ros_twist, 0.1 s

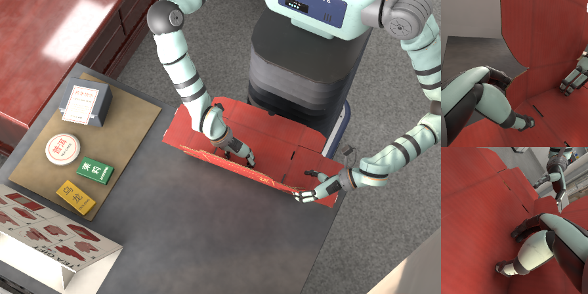R 470 -24 815, 7 -1 -100, -3 100 -1, 49, tips 13 9 105, 17 70 105, 3 70 105. L 464 168 847, -11 -81 -58, -99 13 0, 54, tips 12 -6 105, 17 -74 105, 3 -72 105. Base. Camera 1112 246 2420, -37 -19 -91, -45 89 0

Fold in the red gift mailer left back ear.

right_twist: {linear: {x: 0.000, y: 0.000, z: 0.000}, angular: {x: 0.00, y: 0.00, z: 0.00}}
right_gripper: {position: 0.049}
right_thumb: {thumb_x: 0.000, thumb_y: 0.000, thumb_z: 0.000}
right_index: {index_x: 0.000, index_y: 0.000, index_z: 0.000}
right_middle: {middle_x: 0.000, middle_y: 0.000, middle_z: 0.000}
left_twist: {linear: {x: -0.080, y: -0.112, z: 0.028}, angular: {x: 0.12, y: 0.00, z: 0.37}}
left_gripper: {position: 0.053}
left_thumb: {thumb_x: 0.000, thumb_y: 0.000, thumb_z: 0.000}
left_index: {index_x: 0.000, index_y: 0.000, index_z: 0.000}
left_middle: {middle_x: 0.000, middle_y: 0.000, middle_z: 0.000}
cmd_vel: {linear: {x: 0.000, y: 0.000}, angular: {z: 0.00}}
